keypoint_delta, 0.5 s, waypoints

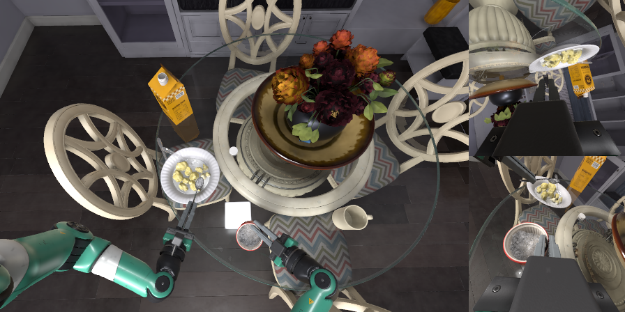R 71 706 28, -59 56 58, 54 -26 80, 7. L -143 704 92, 18 45 87, -96 -13 26, 7. Base. Head 42 69. Camera 801, 0 93 36, 100 0 0

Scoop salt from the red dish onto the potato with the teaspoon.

R500542498483498474477513464 L465517534484500500476499506 B500500500
